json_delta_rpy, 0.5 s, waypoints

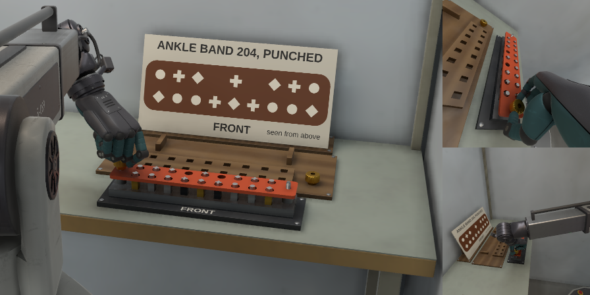R 614 288 49, 0 0 -100, -6 -100 0, 7, tips 17 28 105, 18 66 106, 7 33 70, -8 29 65, -17 31 57. Base. Camera -280 -465 604, 78 48 -41, 53 -84 3

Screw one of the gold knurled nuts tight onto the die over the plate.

{"arm": {"position": {"x": -0.1, "y": -2.4, "z": 0.4}, "rotation": {"roll": -0.3, "pitch": -0.3, "yaw": 57.6}, "grip": 0.18, "thumb": {"thumb_x": -1.0, "thumb_y": -5.1, "thumb_z": -0.7}, "index": {"index_x": -1.2, "index_y": 6.3, "index_z": -0.9}, "middle": {"middle_x": 0.0, "middle_y": 2.2, "middle_z": 10.3}, "ring": {"ring_x": 0.3, "ring_y": 1.9, "ring_z": 9.6}, "little": {"little_x": -0.1, "little_y": 0.0, "little_z": 6.4}}}
